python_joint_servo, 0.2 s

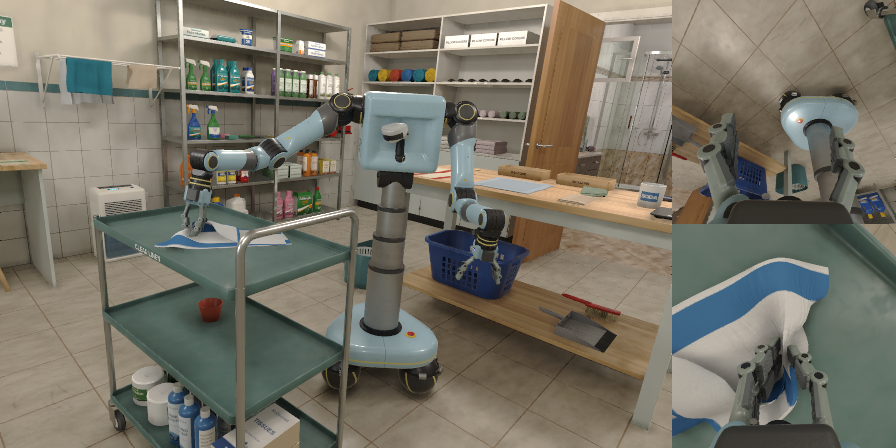R joints 38 47 49 36 -79 -22, 515 -694 823, 22 -14 -96, -13 -99 12, 9. L joints 24 0 76 0 -110 0, 450 242 693, -23 0 -97, 0 -100 0, 104. Torso joints 416. Camera 1790 -269 1233, -96 2 -27, 0 100 6
right.servo_j([0.672, 0.821, 0.854, 0.622, -1.379, -0.388])
right.gripper.move(0.009)
left.servo_j([0.415, 0.000, 1.330, -0.002, -1.924, 0.000])
left.gripper.move(0.104)
torso.move(0.416)

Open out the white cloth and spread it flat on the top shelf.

right.servo_j([0.667, 0.822, 0.856, 0.612, -1.363, -0.388])
right.gripper.move(0.025)
